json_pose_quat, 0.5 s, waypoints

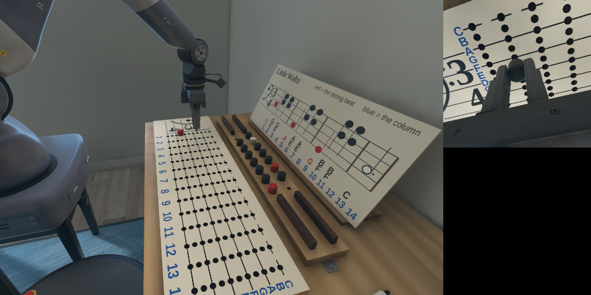R 482 222 61, 0 0 -100, -2 -100 0, 20. Base. Camera 359 -481 383, 25 83 -50, 96 -28 1
{"arm": {"position": [0.482, 0.222, 0.061], "rotation": [0.001, 1.000, -0.009, 0.000], "gripper": 0.020}, "base": [0.000, 0.000, 0.000]}

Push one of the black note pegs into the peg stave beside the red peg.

{"arm": {"position": [0.462, 0.227, 0.038], "rotation": [0.000, 1.000, -0.009, -0.002], "gripper": 0.000}}
